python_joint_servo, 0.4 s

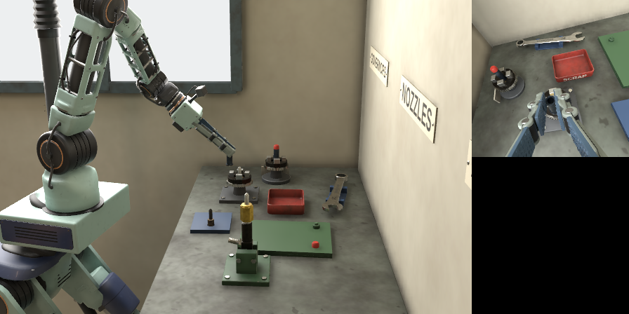R joints 11 18 88 138 93 -55 122, 328 336 149, 70 20 -68, 28 -96 0, 16. Torso joints 271. Base. Camera 820 -1170 640, -28 91 -31, 96 29 -1
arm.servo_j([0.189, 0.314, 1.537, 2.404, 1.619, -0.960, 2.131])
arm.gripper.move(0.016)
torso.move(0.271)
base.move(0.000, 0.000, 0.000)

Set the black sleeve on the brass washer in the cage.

arm.servo_j([0.136, 0.352, 1.439, 2.370, 1.559, -0.960, 2.119])
arm.gripper.move(0.000)
